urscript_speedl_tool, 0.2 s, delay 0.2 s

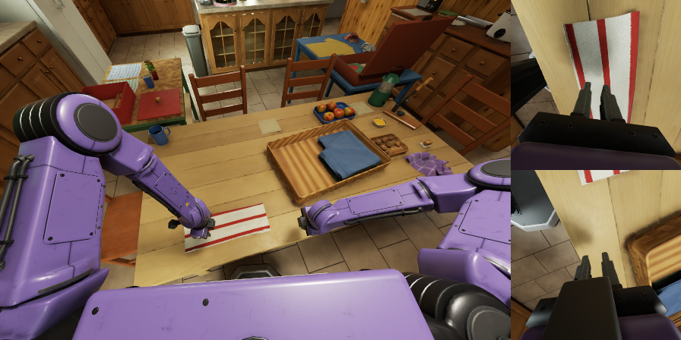R 195 681 211, -1 98 21, -15 -21 97, 23. L -195 713 188, 0 100 0, 4 0 100, 20. Base. Camera 783, 0 82 57, 100 0 0

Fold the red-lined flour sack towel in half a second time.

speedl(in_tool([0.030, 0.011, 0.004, 0.08, -0.01, 0.56]), a=5) # right
rq_move(146) # right
speedl(in_tool([-0.033, 0.089, -0.025, 0.03, -0.02, 0.42]), a=5) # left
rq_move(145) # left
set_base([0.000, 0.000, 0.00])
